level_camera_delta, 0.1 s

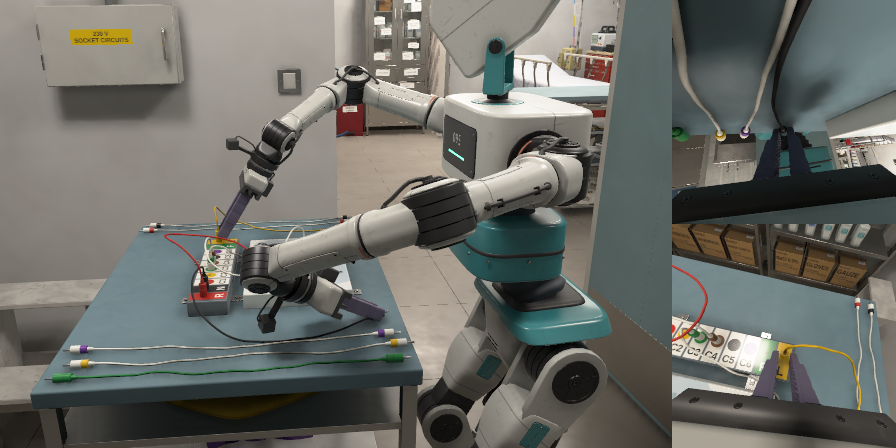R -270 466 1326, -53 84 -8, -17 -1 99, 20. L 60 504 984, 71 53 46, -55 0 84, 13. Base. Camera 523, 0 32 95, 100 2 0

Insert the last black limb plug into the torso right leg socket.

R506474501500500500502 L500475501498503504487 B500500500
